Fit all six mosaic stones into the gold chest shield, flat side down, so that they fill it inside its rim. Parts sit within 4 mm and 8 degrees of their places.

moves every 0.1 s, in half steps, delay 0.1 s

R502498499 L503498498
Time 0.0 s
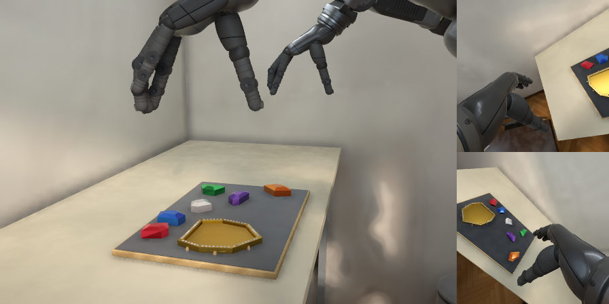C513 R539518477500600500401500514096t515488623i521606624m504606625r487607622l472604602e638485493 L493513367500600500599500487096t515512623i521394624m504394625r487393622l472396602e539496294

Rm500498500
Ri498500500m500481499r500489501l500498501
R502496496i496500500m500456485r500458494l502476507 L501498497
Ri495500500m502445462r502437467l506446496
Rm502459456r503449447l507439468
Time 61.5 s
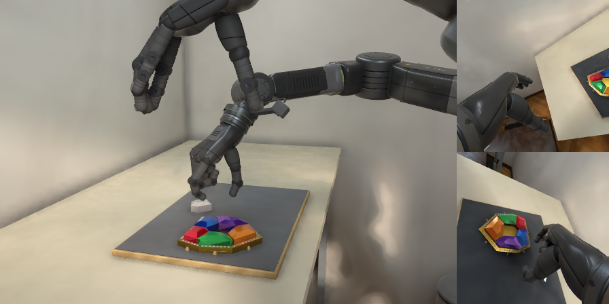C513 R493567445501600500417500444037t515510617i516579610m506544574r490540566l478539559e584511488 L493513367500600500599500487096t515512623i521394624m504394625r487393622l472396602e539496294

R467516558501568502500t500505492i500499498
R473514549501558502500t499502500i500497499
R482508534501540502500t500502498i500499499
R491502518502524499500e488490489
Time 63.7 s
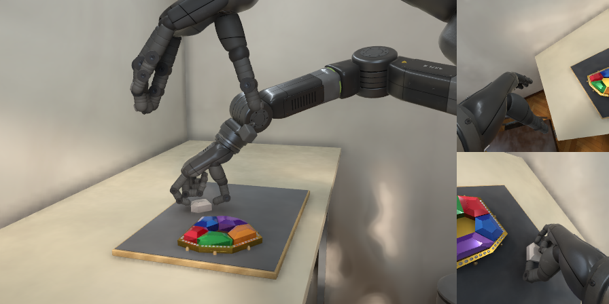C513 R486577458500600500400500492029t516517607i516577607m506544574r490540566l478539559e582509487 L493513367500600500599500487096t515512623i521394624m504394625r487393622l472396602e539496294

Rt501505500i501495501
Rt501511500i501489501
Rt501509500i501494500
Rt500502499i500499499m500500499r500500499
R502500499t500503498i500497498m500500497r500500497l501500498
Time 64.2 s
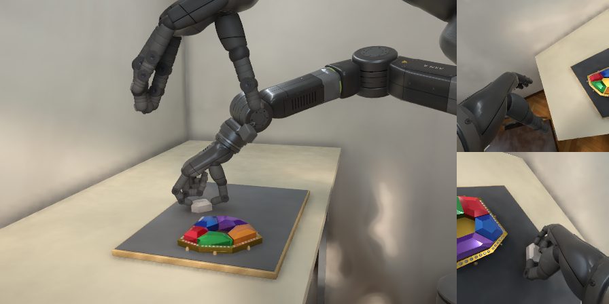C513 R486577458500600500400500492022t516521608i516573609m506544574r490540566l478539559e582509487 L493513367500600500599500487096t515512623i521394624m504394625r487393622l472396602e539496294

Rt500504498i501495498
Rt500506498i501494498m500500497r500500497l501500497
Ri501493498m500500497r500500497
R502492499t500507498m500500497r500500497l500500498
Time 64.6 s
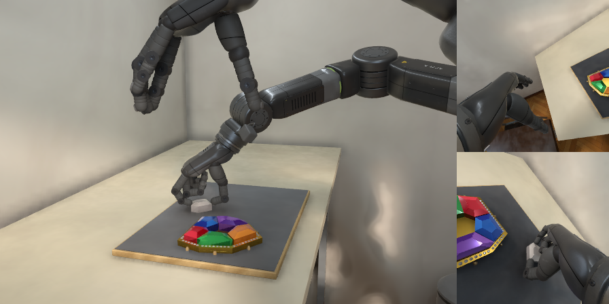C513 R486577458500600500400500492023t517521607i517573608m506544571r490540563l479539556e582509487 L493513367500600500599500487096t515512623i521394624m504394625r487393622l472396602e539496294

R503480498t500508498i501492498m500500497r500500497l500500498
R503468493500504500500t500509498i501491497m500500497l500500498
R504460485500508500500e497478492
R511462463500520500500t501510497i502490496m500500497r500501498l500501498e495474489
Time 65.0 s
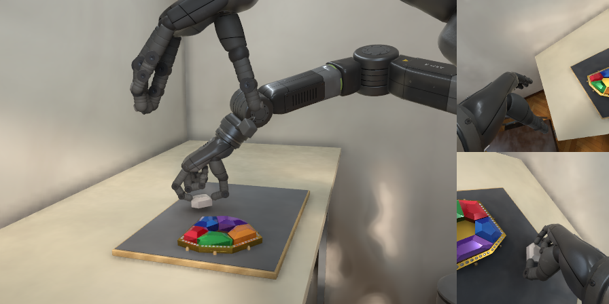C513 R486574458500600500400500494023t517521607i516573608m506544567r490540560l479540554e583508487 L493513367500600500599500487096t515512623i521394624m504394625r487393622l472396602e539496294

R519468434500540500500e481476479
R527482407501558497500e463486467
R529486386502574499500m500501498r500501498l500501499e440484444
R531494381501578502500
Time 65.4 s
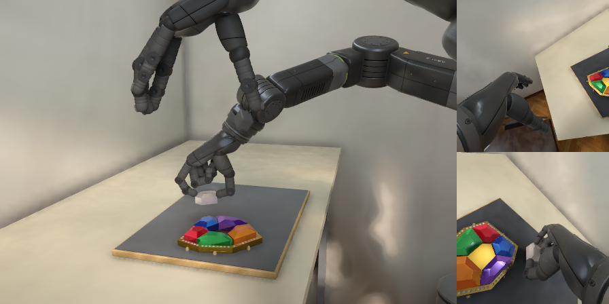C513 R490568444501600500403501523023t517521607i517573608m506544564r490541558l478541552e580503483 L493513366500600500599500487096t515512623i521394624m504394625r487393622l472396602e539496294

R531500385501574502500
R526504410500558500500t499511497r499501499l500501499
R517504443501538497500
R510502472502520499500
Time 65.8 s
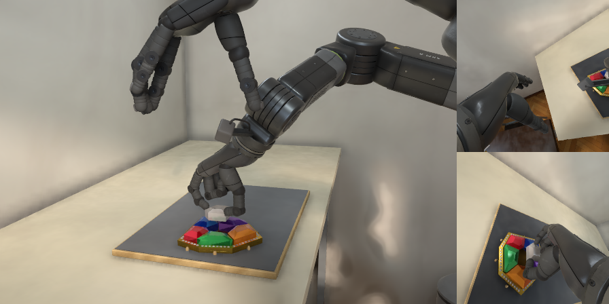C513 R495569424499600500423500564023t517521607i517573608m506545563r490542556l478542551e566500468 L493513366500600500599500487096t515512623i521394624m504394625r487393622l472396602e539496294

hold
R503498498500502500500
hold
hold
hold
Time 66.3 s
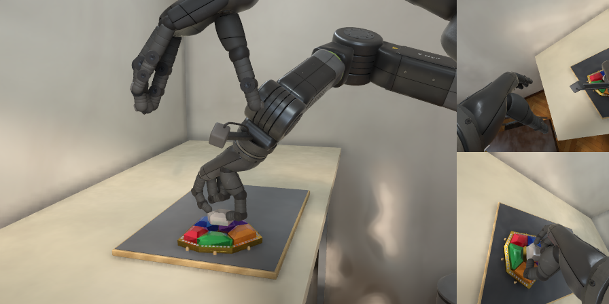C513 R496569422500600500427500569023t516521607i517573608m506545563r490542556l478542551e563500464 L493513366500600500599500487096t515512623i521394624m504394625r487393622l472396602e539496294

hold
hold
R501498502
hold
hold
R502498499
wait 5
R502500499
R501504497500502500500
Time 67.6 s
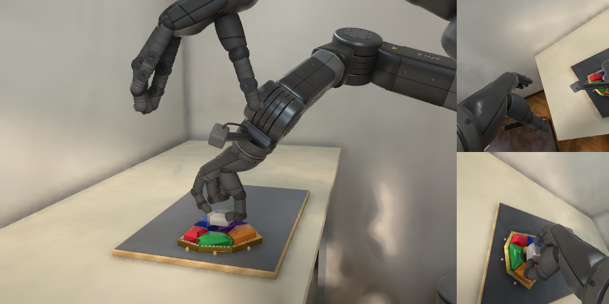C513 R496569422500600500427500569023t516521607i517573608m506545563r490542556l478542551e563500464 L493513366500600500599500487096t515512623i521394624m504394625r487393622l472396602e539496294

R501508497
R501508497500502500500
R502508499
R503510501e497500495
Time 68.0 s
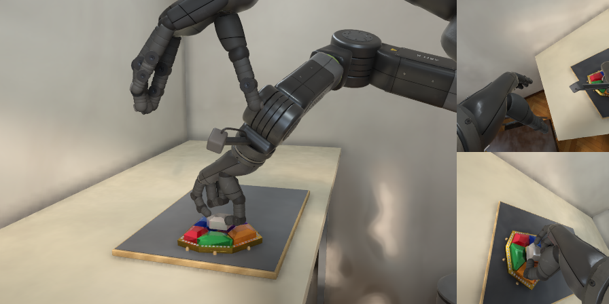C513 R495571422500600500428500569023t516521607i517573608m506545563r490542556l478542551e563501463 L493513366500600500599500487096t515512623i521394624m504394625r487393622l472396602e539496294

R503510501
R502508499
R502506499
R502508499
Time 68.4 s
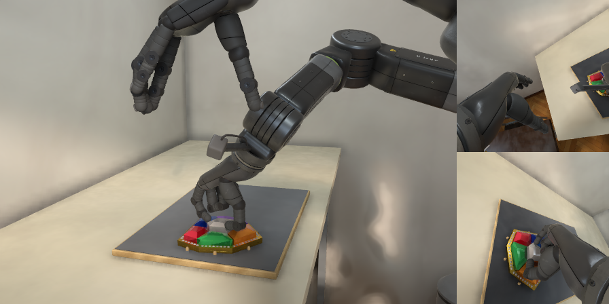C513 R495574422500600500428500569023t516521607i517573608m506545563r490542556l478542551e562501463 L493513366500600500599500487096t515512623i521394624m504394625r487393622l472396602e539496294

R502508499
hold
hold
R503498501
hold
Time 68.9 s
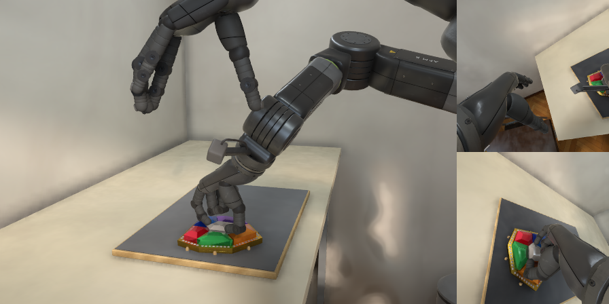C513 R495575422500600500428500569023t516521607i517573608m506545563r490542556l478542551e562502463 L493513366500600500599500487096t515512623i521394624m504394625r487393622l472396602e539496294

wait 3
Rt501511497i501490497r500501500
Rt501505498i501495498
Rt499500500i500499500r500499500
Rt499499500i500501500r500499500
Rt499498500i500502500
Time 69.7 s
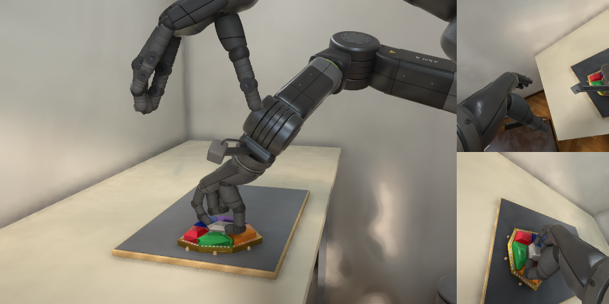C513 R496575422500600500428500569023t517521607i517573608m506545563r490542556l478542551e562502463 L493513366500600500599500487096t515512623i521394624m504394625r487393622l472396602e539496294

Rt500497500i500503500
Rt498496501i500504500
Rt498496501i500504500
Rt497497501i499504500
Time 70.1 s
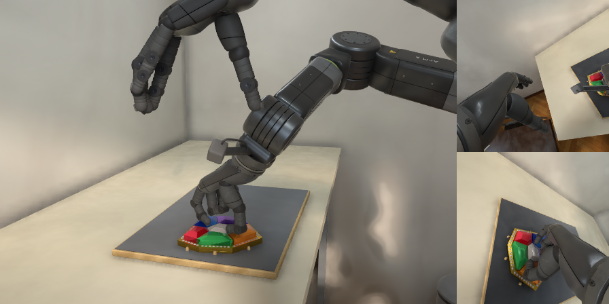C513 R496575422500600500428500569027t516519607i517575608m506545563r490542556l478542551e562502463 L493513366500600500599500487096t515512623i521394624m504394625r487393622l472396602e539496294

Rt498497500
hold
R503480501
R503444501498500501500t501498500
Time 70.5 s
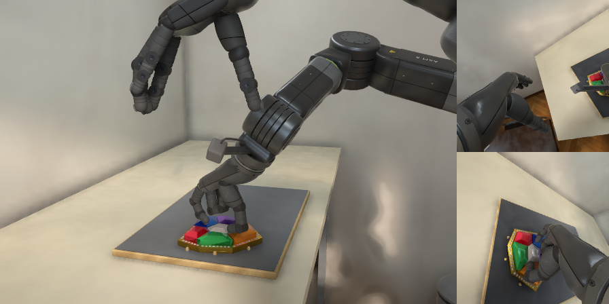C513 R495575422500600500428500570030t514516607i516579607m506545563r490542556l478542551e562502463 L493513366500600500599500487096t515512623i521394624m504394625r487393622l472396602e539496294

R506402498t501500500i500499500m500499503r500499502l500499501
R517376496t502501500m500499507r500499506l501498505e527444504
R534376494m500498507l500499503e532438505
R555396492i500499500m500500506l501498505e536446510
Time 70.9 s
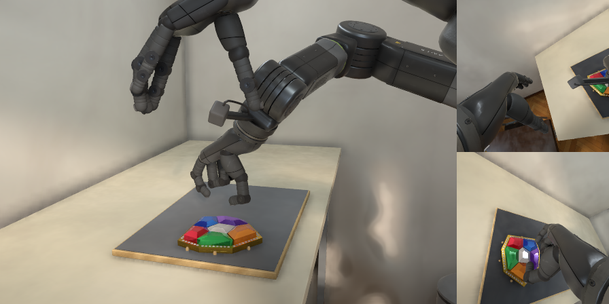C513 R497559422500600499428500570031t515515607i516578608m506544566r490541558l478541552e566495464 L493513366500600500599500487096t515512623i521394624m504394625r487393622l472396602e539496294

R559430491m500500505r500500502l500500503
R546460493r500500502
R527478497r500500502l500500502
Rr500500502
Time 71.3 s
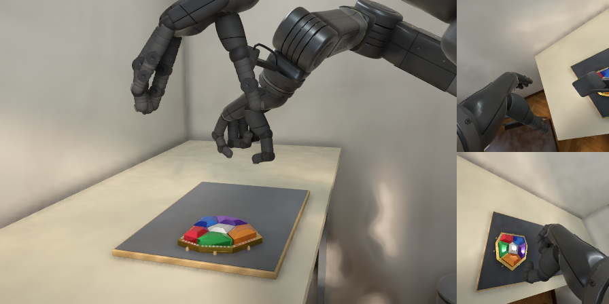C513 R507543420499600499428500570029t516516607i516578608m506543573r490540563l478540557e572487467 L493513366500600500599500487096t515512623i521394624m504394625r487393622l472396602e539496294

Rr500500502
R502498499r500500502l501500501
hold
Rl501499501
